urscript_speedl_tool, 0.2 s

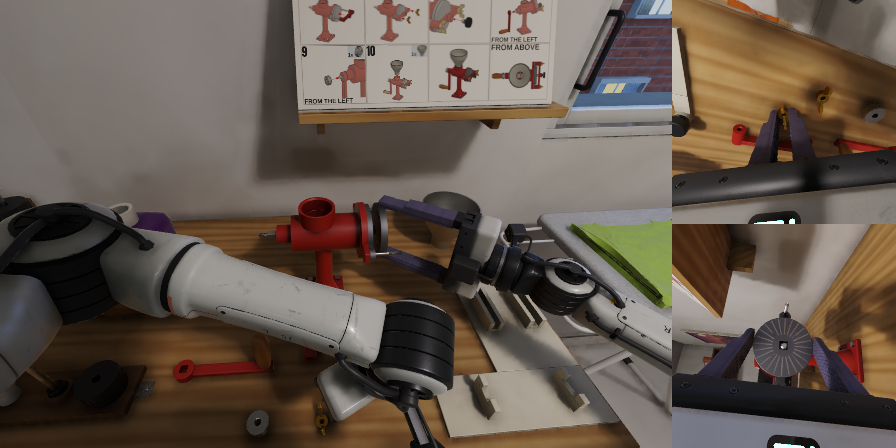R 84 317 397, -85 2 52, 0 100 -4, 91. L 20 470 205, -17 94 30, -87 0 -50, 16. Base. Head -6 38. Camera 478, 0 61 79, 100 0 0

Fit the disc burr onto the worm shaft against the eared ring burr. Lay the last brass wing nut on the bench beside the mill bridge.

speedl(in_tool([-0.033, 0.000, 0.045, 0.00, 0.00, 0.00]), a=5) # right
rq_move(93) # right
speedl(in_tool([0.000, 0.000, 0.002, 0.00, 0.00, 0.00]), a=5) # left
rq_move(255) # left
set_base([0.000, 0.000, 0.00])
set_head([0.00, 0.00])
